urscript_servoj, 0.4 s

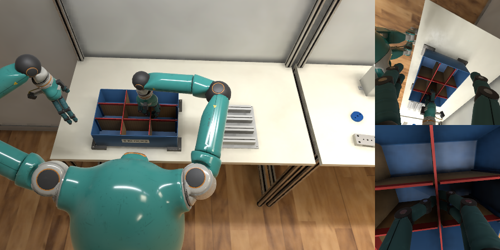R joints 112 42 -82 100 -80 88 -8, 438 -37 88, 0 -8 -100, -1 -100 8, 0, tips 0 -8 143, 12 6 145, -12 7 144. L joints 130 99 -84 121 -55 90 73, 359 259 260, 7 -20 -98, 94 34 0, 126, tips 0 75 145, 12 -74 147, -12 -74 147. Torso joints 453. Base. Camera -249 -167 1150, 51 -3 -86, 1 -100 4
servoj([1.9484, 0.7371, -1.4310, 1.7508, -1.3932, 1.5351, -0.1417]) # right
rq_move(255) # right
set_thumb([0.000, -0.008, 0.143]) # right
set_index([0.012, 0.006, 0.145]) # right
set_middle([-0.012, 0.007, 0.144]) # right
servoj([2.2662, 1.7232, -1.4613, 2.1138, -0.9561, 1.5647, 1.2666]) # left
rq_move(0) # left
set_thumb([0.000, 0.075, 0.145]) # left
set_index([0.012, -0.074, 0.147]) # left
set_middle([-0.012, -0.074, 0.147]) # left
set_torso([0.453])
set_base([0.000, 0.000, 0.0000])

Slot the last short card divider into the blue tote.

servoj([1.9577, 0.7390, -1.4237, 1.7477, -1.3820, 1.5463, -0.1434]) # right
rq_move(248) # right
set_thumb([0.000, -0.012, 0.144]) # right
set_index([0.012, 0.010, 0.146]) # right
set_middle([-0.012, 0.011, 0.145]) # right
servoj([2.2674, 1.7236, -1.4603, 2.1140, -0.9556, 1.5658, 1.2671]) # left
set_base([0.000, 0.000, -0.0002])
